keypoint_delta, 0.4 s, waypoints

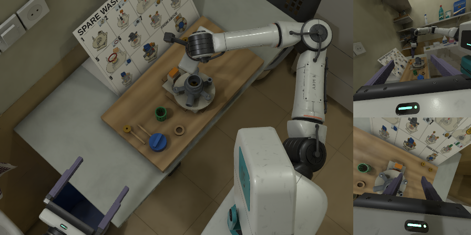R 13 1316 708, -9 92 38, 48 -29 83, 66. L -216 1165 287, 52 7 85, 85 9 -53, 128. Camera 1493, -2 93 36, 100 2 0

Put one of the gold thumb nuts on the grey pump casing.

R488528575562503466454526448 L500500500500500500500500501
